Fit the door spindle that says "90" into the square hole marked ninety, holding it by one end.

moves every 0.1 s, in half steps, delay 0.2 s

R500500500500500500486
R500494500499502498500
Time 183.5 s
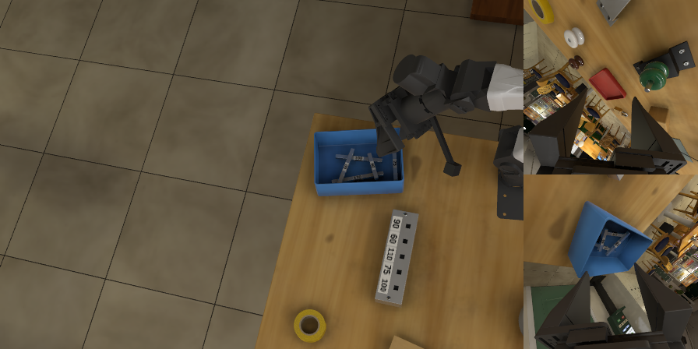C566 R509831400435576505441455433075 L487833248442578523523543413075

R498486499497508495474
R492480500494516492500
R486478498491522489486
R480486497490528485500
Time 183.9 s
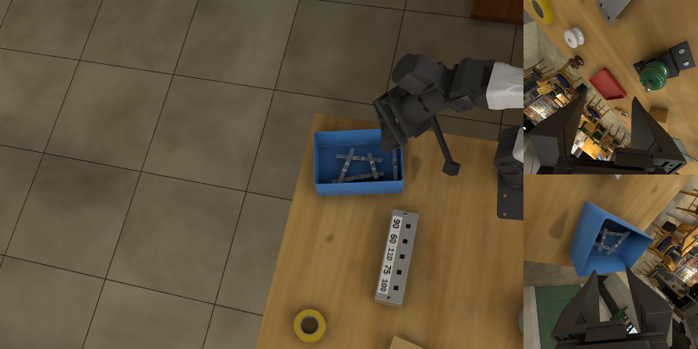C566 R508830400437577506438455435047 L487833248442578523523543413075

R475500493488530482489
R472510490486532482500
R471514492485534481500
R471512492486534482500
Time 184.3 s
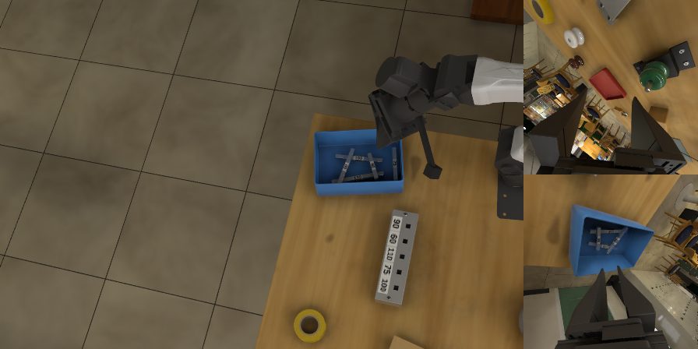C566 R504828399446584511424458451022 L487833248443578523523543413075

R469512491487534480500
R469514491487534480500
R469514491487534480500
R471514492486534482500
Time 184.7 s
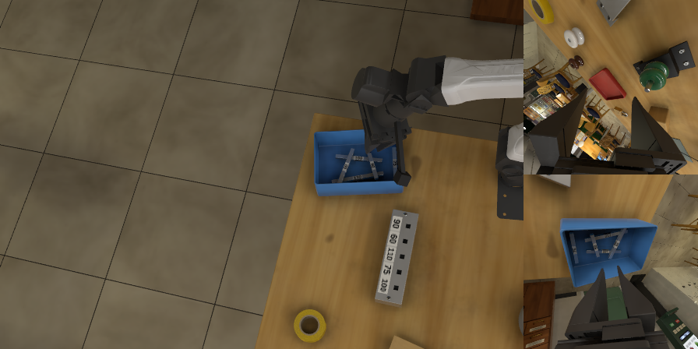C566 R498831397462591513409466476022 L487833248443578523523543413075

R470514489486534482500
R470514489485534479500
R470514487485532479500
R470514487485532481500
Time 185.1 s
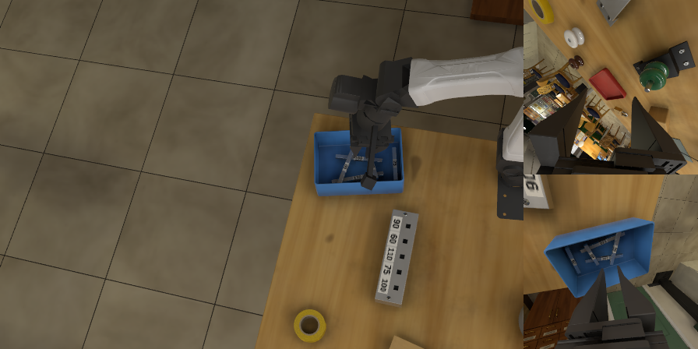C566 R492834395476596511403476500022 L487833248442578523523543413075

R470514487485532481500
R470512489487532480500
R472512490488530482500
R476510489490526485500
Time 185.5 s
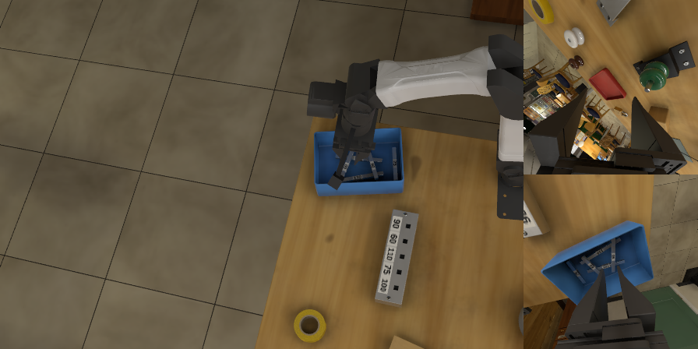C566 R487836393489599506403488520022 L487833248442578523523543413075

R484508491491520489500
R489504495496512493500
hold
hold
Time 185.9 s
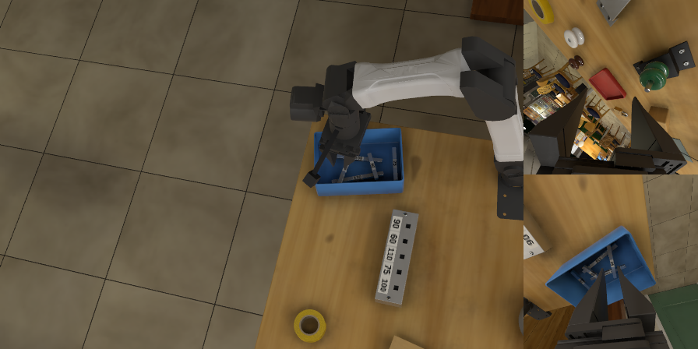C566 R483838392499600501407498535022 L487833248443578523523543413075

R500502500498500499500
hold
R501502496
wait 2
R502512501499500498500
R504522499
R505538497499498498500
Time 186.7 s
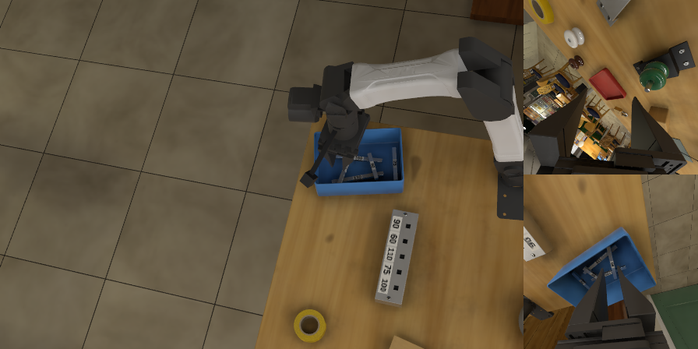C566 R483838392499600501407499536022 L487833248443578523523543413075

R505550497
R504558499499498498500
R504558501
R502552499
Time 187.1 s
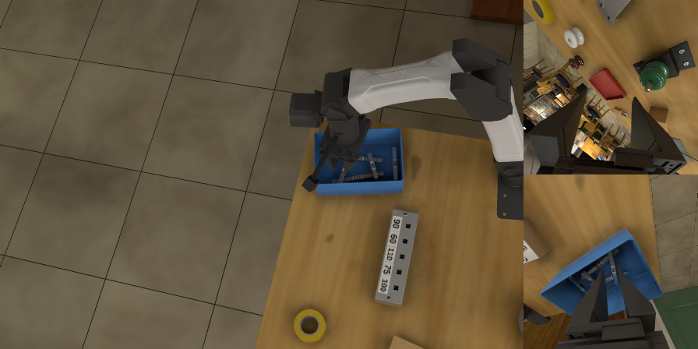C566 R484846392500600500406500535022 L487833248443578523523543413075

R502542499
R502528501
R502518499
hold
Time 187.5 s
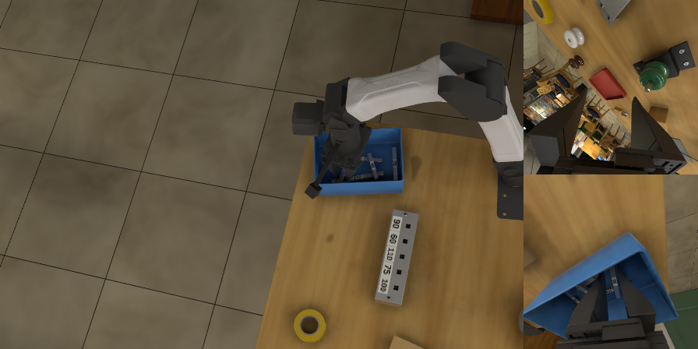C566 R484854392500600501406500535022 L487833248443578523523543413075

R502508501
R502506501499500498500
R502506499499500498478
hold
hold
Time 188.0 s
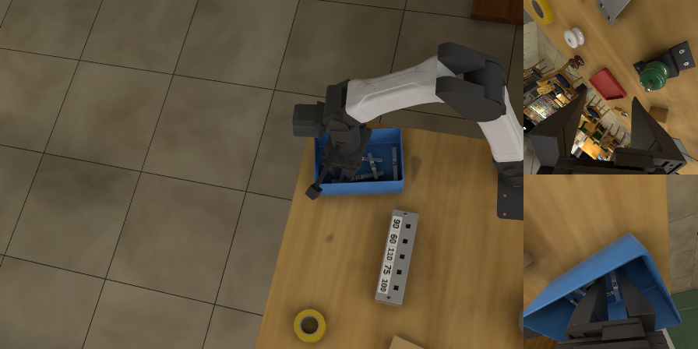C566 R484855392500600500406500535022 L487833248442578523523543413075

hold
hold
hold
R500486500498500499500
R498464499499500502500
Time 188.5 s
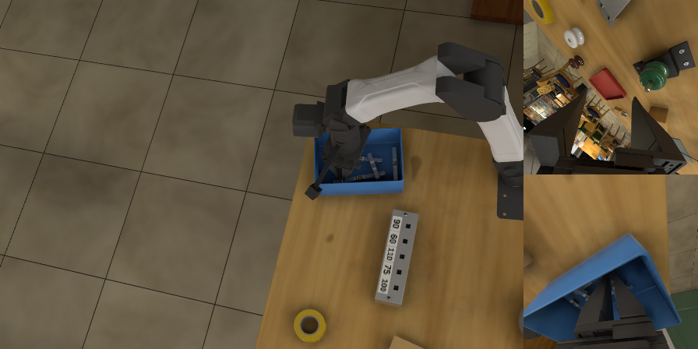C566 R484854392500600501406499535007 L487833248442578523523543413075

R496434499
R498410501
R507402498499498504500
R526410491499492502500
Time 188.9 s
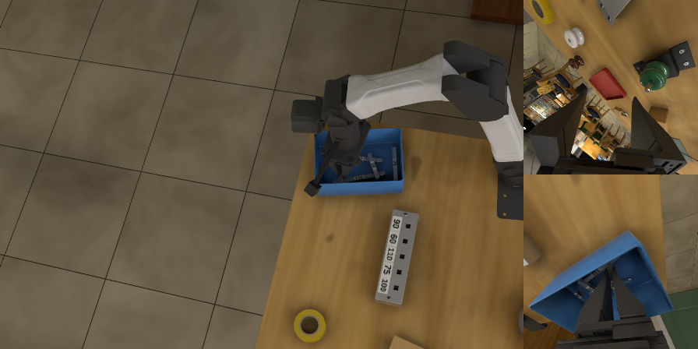C566 R484845392500600500406500535007 L487833248443578523523543413075

R556442485500486500500
R581474477500482500500
R600498470500478500500
R609508466500474500500
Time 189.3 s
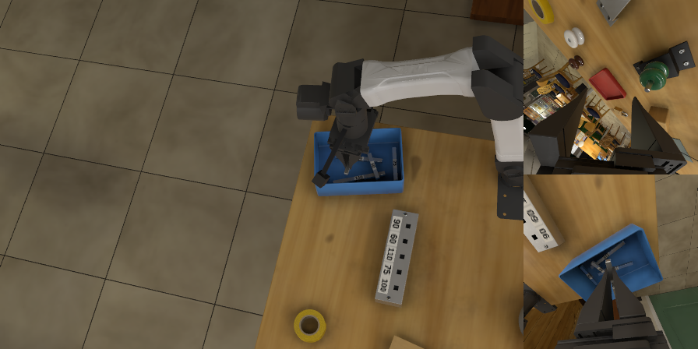C566 R490834390500600500404500530007 L487833248443578523523543413075

R613512467500474500500
R615512468500474500500
R613512469500474500500
R608516470502474501500
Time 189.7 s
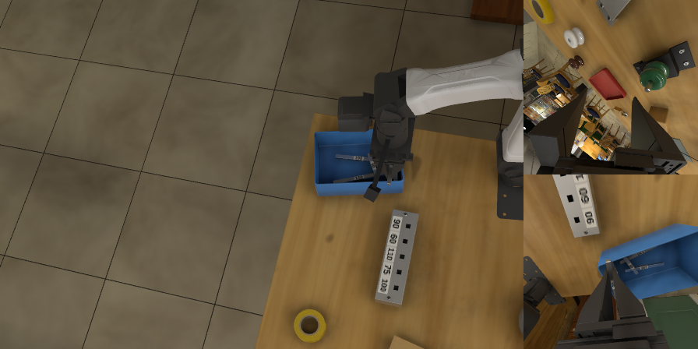C566 R514836383500600500401500512007 L487833248442578523523543413075

R599524472501476502500
R586536476499480502500
R563558482500486500500
R540576490
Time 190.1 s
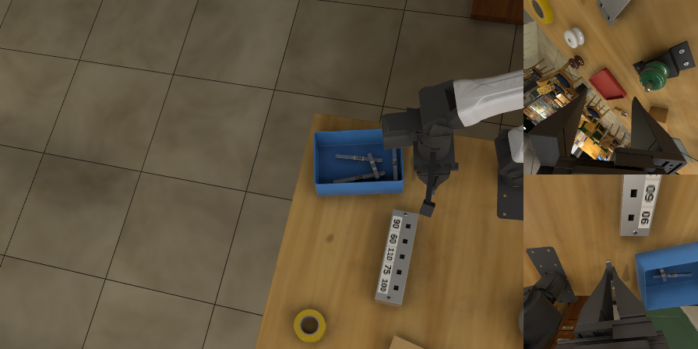C566 R532840377499600500400499497007 L487833248443578523523543413075

R520582495502496499500
R512576501502498499500
R508556502502498499500
R507536504
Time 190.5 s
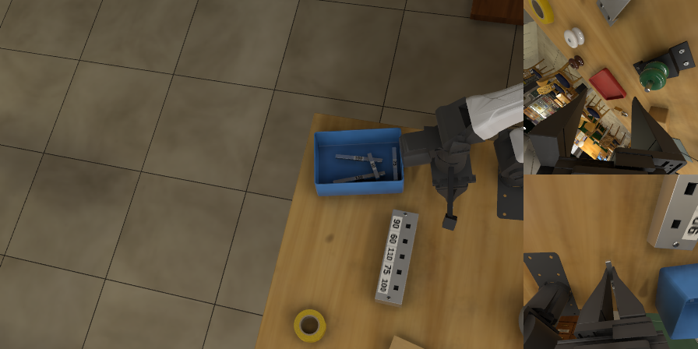C566 R538854376501600501400501493007 L487833247442578523523543413075

R503516503502500499500
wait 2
R501506502501500498525
R501500502502500501500
hold
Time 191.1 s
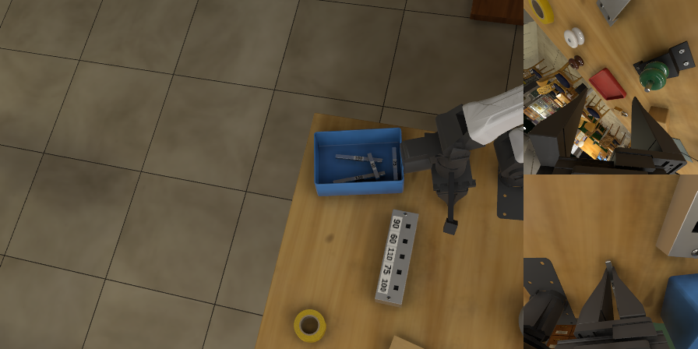C566 R539857376501600501400501493007 L487833248442578523523543413075

R483500501500502508500
R483496501496500507500
R484492504490500507500
R484490518480500505500
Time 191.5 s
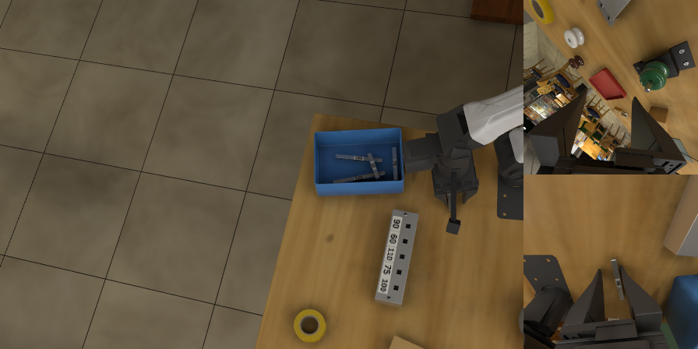C566 R540857377503600502400504493032 L487833248443578523523543413075

R484490533472500505500
R484494550465500505500
R486498556463500504500
R491504554466500503500
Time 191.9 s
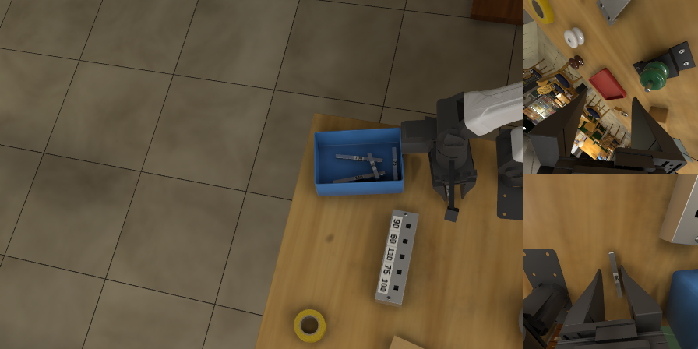C566 R539856381503599488400502493032 L487833248442578523523543413075

R494510544472500503500
R499514527481500501500
R503516513
R503512505496500499500
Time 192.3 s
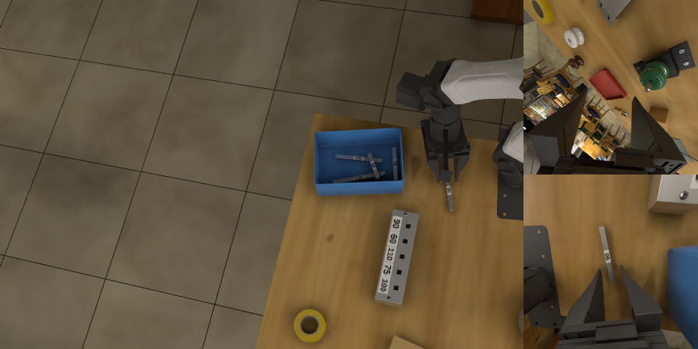C566 R538857391502595468400499492032 L487833248443578523523543413075

hold
hold
R501512502502498499468
hold
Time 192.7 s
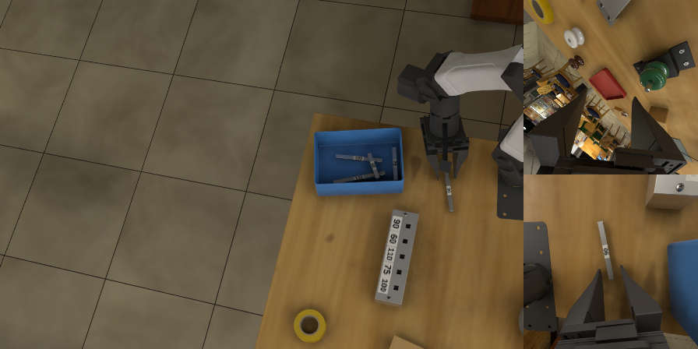C566 R538857391502593464400499493032 L487833248443578523523543413075

hold
hold
hold
hold
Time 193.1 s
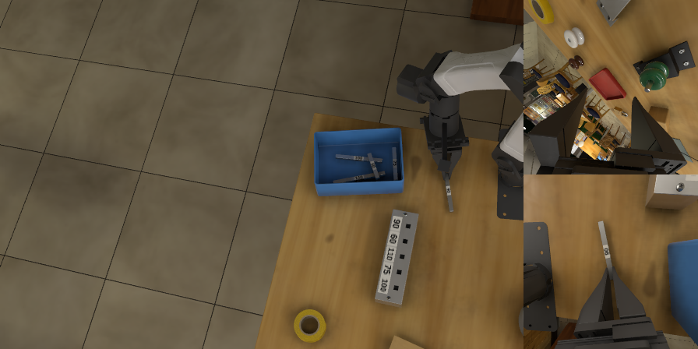C566 R538857391502593464400499493007 L487833248442578523523543413075

R501508504504498501500
R501494504507496504500
R497478503510492507500
R492462498516486511500
R486454492521480514500
R482458484526476520500
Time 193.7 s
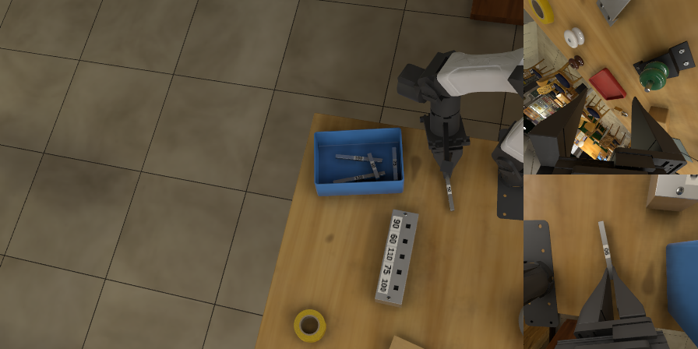C566 R538854391501595469401497488007 L487833248443578523523543413075

R479468479526476520500
R478472475526474520500
R478472475526474518500
R478470475526474518500
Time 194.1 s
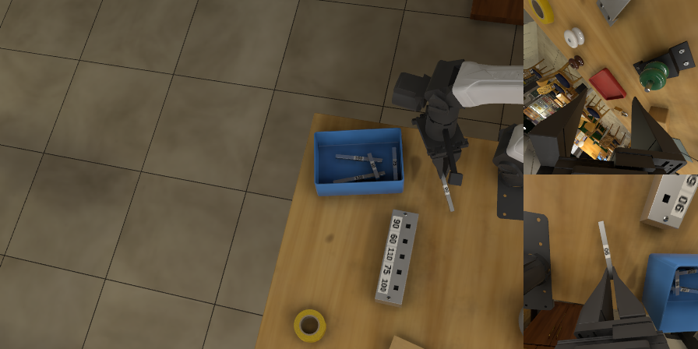C566 R534847387492599485405488471007 L487833248442578523523543413075

R478472475526474518500
R478472473526474518500
R478472473526472518500
R477472473526474518500
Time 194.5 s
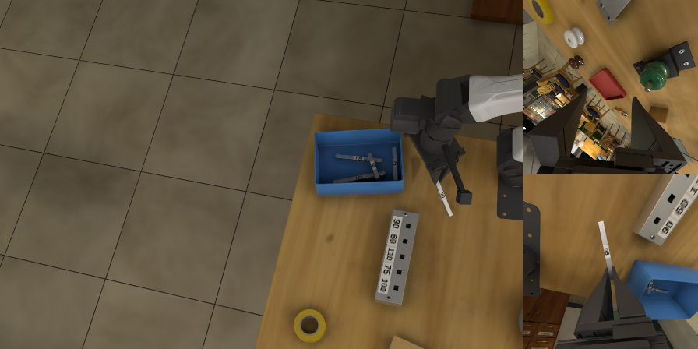C566 R531843383484599498412485455007 L487833248442578523523543413075

R476474475526474518500
R478474475526474518500
R478474473526472518500
R478474473526472518500
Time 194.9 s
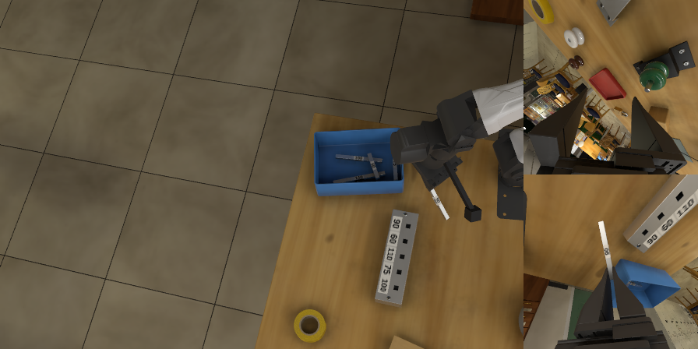C566 R526838378471595513425486435007 L487833248443578523523543413075

R478474473528472518500
R477472473528474520500
R475470472526472520500
R475470472526472520500
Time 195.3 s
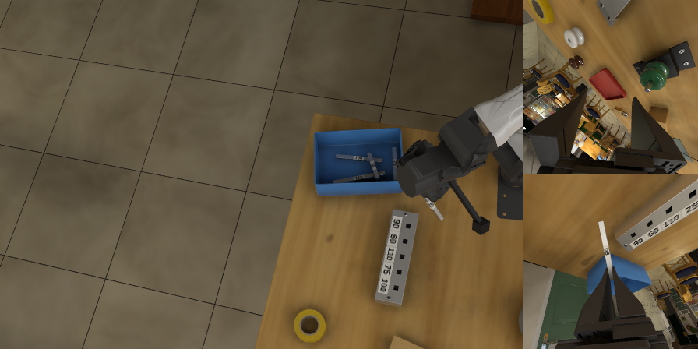C566 R522834373457587523440491421007 L487833248442578523523543413075

R475470470526472520500
R475470470526474520500
R475470470526474520500
R475468470528472520500
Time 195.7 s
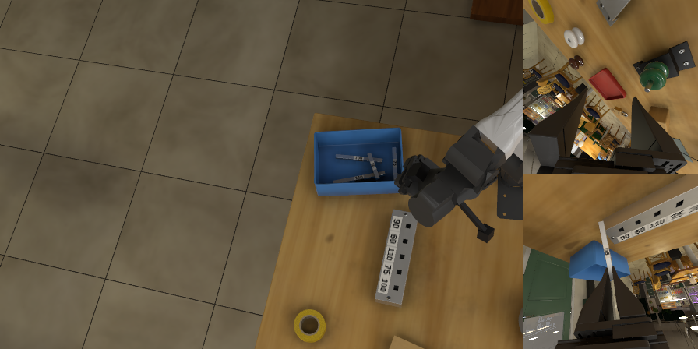C566 R518829368443577528456500410007 L487833248443578523523543413075

R477472471528472520500
R480484476526474518500
R483500481524476517500
R489510489519482514500
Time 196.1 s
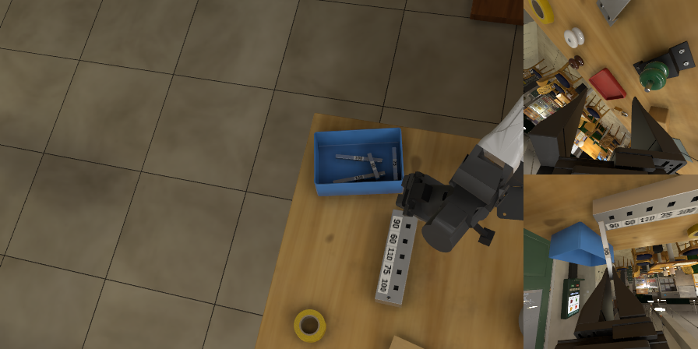C566 R515825363430565529471512405007 L487833248442578523523543413075

R493516494514486510500
hold
hold
hold
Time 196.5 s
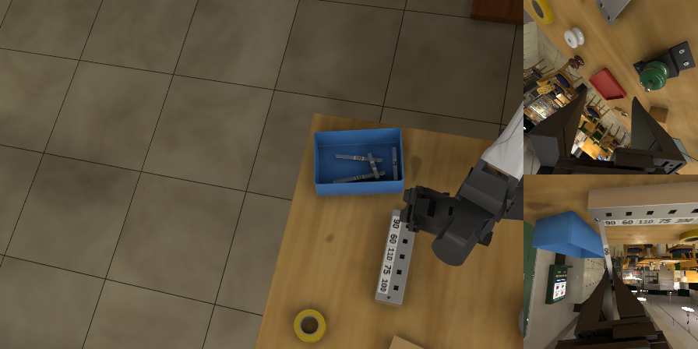C566 R514827361424558528480519404007 L487833248442578523523543413075

R498498501
hold
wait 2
R497502497500500508500
R497506495496500513500
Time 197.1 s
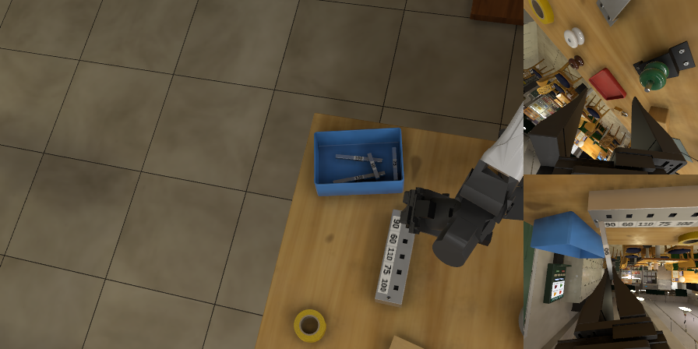C566 R513828361424558528480520404007 L487833248442578523523543413075

R497510497496502513500
R497512497497502510500
R497514497
R499516498501500502500
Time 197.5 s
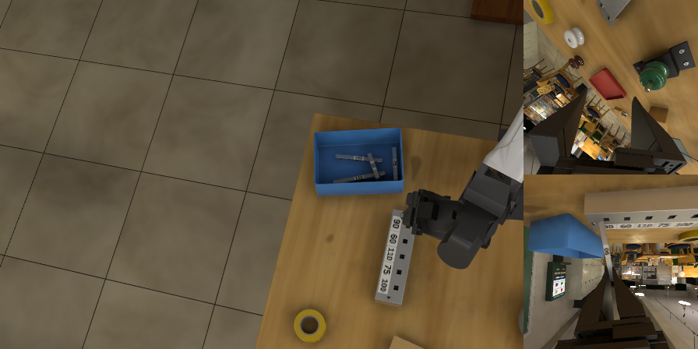C566 R513830361420554527478517404007 L487833247442578523523543413075

R498512493500500500500
R499510489498498499500
R498510485494498498500
R495512480492498498500
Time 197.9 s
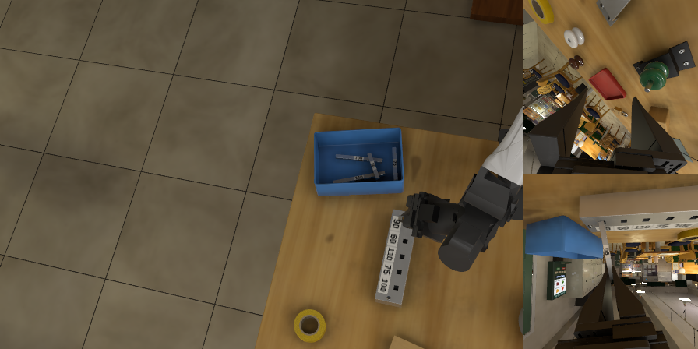C566 R513831360419553527478516404007 L487833248443578523523543413075

R493514481492498498500
R493512481
R493508481487500501500
R490508483
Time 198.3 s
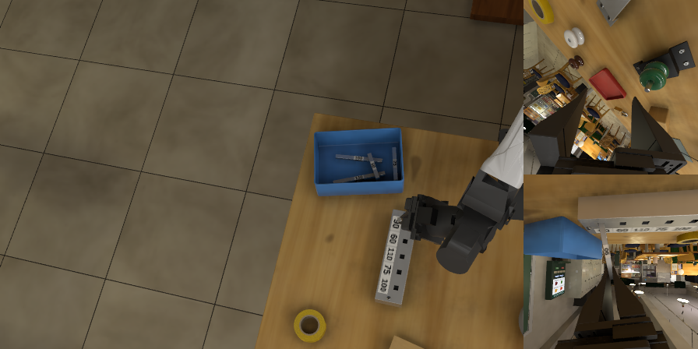C566 R512832360420553527479518404007 L487833248443578523523543413075

hold
hold
hold
R503508488482502514500
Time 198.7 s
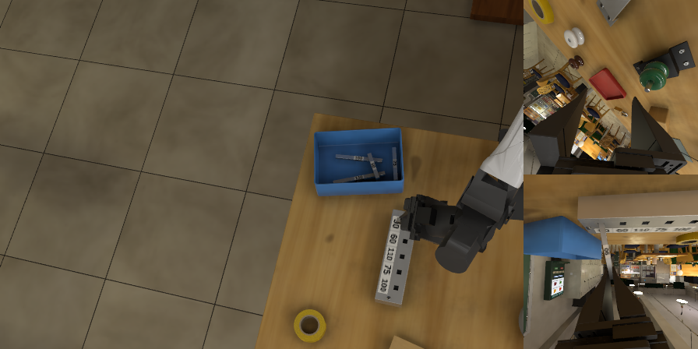C566 R512832360420553527479518404007 L487833248442578523523543413075

R516508496477500523500
R521512506476500526500
R522518510481500524500
R520526510487498517500
R516530511495498509500
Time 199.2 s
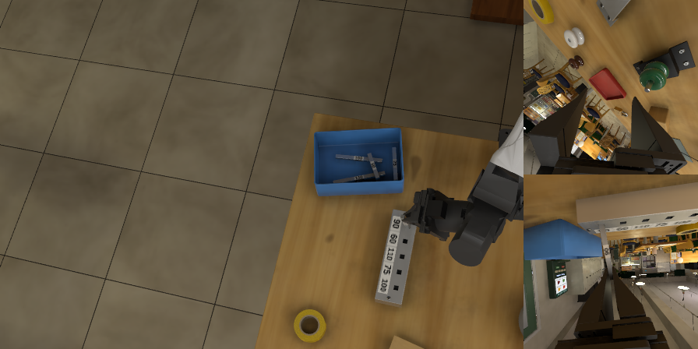C566 R515832361413544523477505403007 L487833247442578523523543413075

R512534508502496501500
R510534507505496495500
R512534508509496490500
R512532508
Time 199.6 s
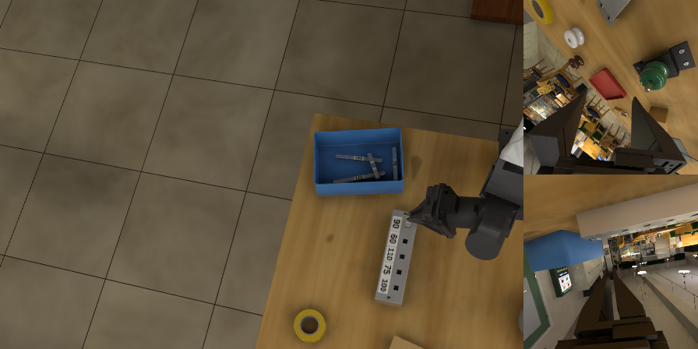C566 R516836362410538521477498403007 L487833248442578523523543413075

R507518506506498493500
R499502502502500499500
R500500500500498500500
hold
hold
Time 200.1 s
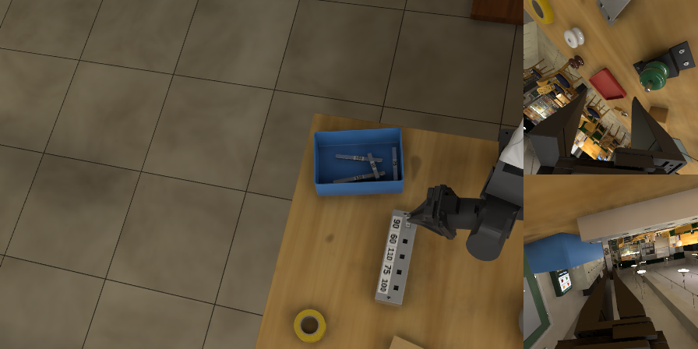C566 R516836362410537521477498403007 L487833247442578523523543413075

R499498498500500500523
R501496498499500502500
R505492497
R512482495499502502500
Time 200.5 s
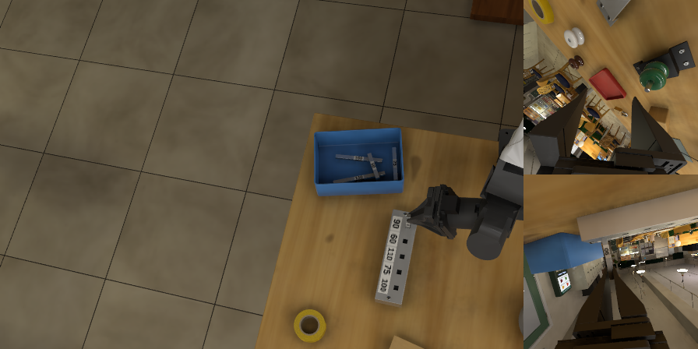C566 R516836362409537521477498403029 L487833248443578523523543413075

R526468489
R537454486499500502500
R545442488
R546438492501498502500
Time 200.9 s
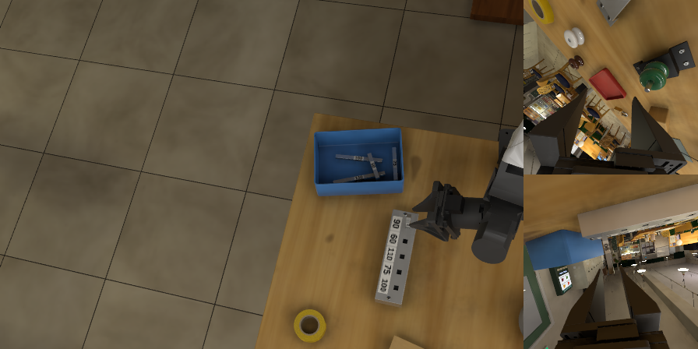C566 R520833361409537521477498403030 L487833248443578523523543413075

R537446494
R526462497502500501500
R513478497
hold
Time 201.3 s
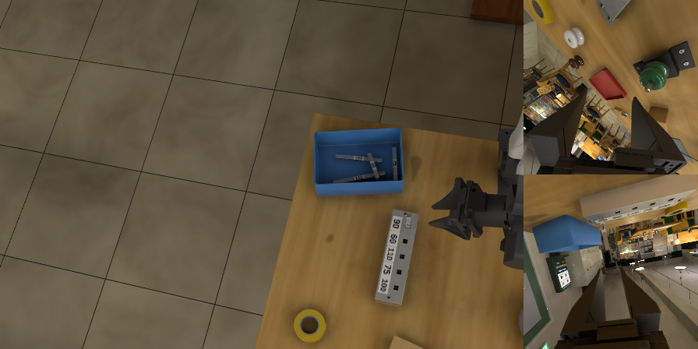C566 R527823359409536520478499402030 L487833248442578523523543413075

R502496499
hold
hold
hold
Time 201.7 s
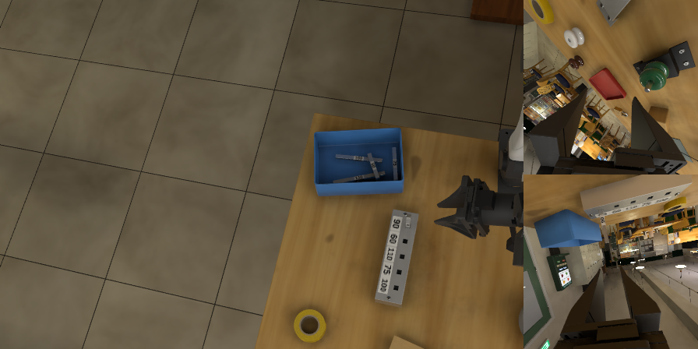C566 R529821359409536520478499403030 L487833248442578523523543413075

hold
hold
hold
hold
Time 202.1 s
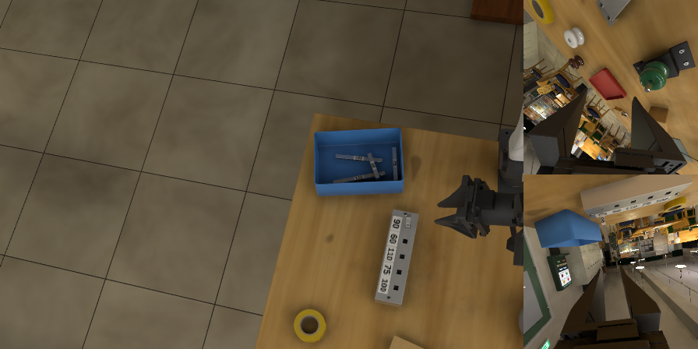C566 R529821359409536521478499403030 L487833248442578523523543413075

hold
hold
hold
hold
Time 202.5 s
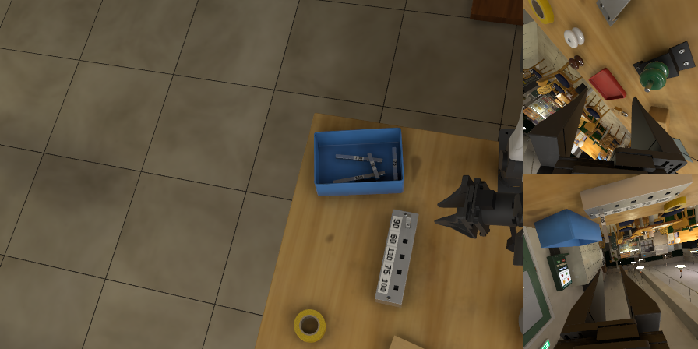C566 R529821359409536521478499403030 L487833248442578523523543413075

done
